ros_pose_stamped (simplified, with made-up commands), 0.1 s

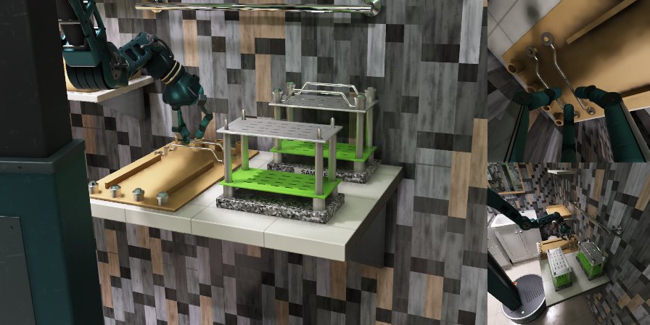R 578 -99 73, 20 -6 -98, -24 97 -10, 26, tips 0 -21 152, 18 10 152, -19 11 152. Base. Camera -945 -521 525, 93 18 -32, 18 -98 -3
pose: {position: {x: 0.5775, y: -0.0994, z: 0.0729}, orientation: {x: -0.124, y: 0.987, z: -0.041, w: 0.094}}
gripper: {position: 0.0258}
thumb: {thumb_x: 0.0000, thumb_y: -0.0214, thumb_z: 0.1521}
index: {index_x: 0.0180, index_y: 0.0104, index_z: 0.1522}
middle: {middle_x: -0.0185, middle_y: 0.0107, middle_z: 0.1522}
base: {forward: 0.0000, left: 0.0000, turn_left: 0.000}

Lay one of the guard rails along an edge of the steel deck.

pose: {position: {x: 0.5802, y: -0.1012, z: 0.0538}, orientation: {x: -0.124, y: 0.987, z: -0.041, w: 0.094}}
gripper: {position: 0.0257}
index: {index_x: 0.0185, index_y: 0.0106, index_z: 0.1522}
middle: {middle_x: -0.0189, middle_y: 0.0104, middle_z: 0.1522}
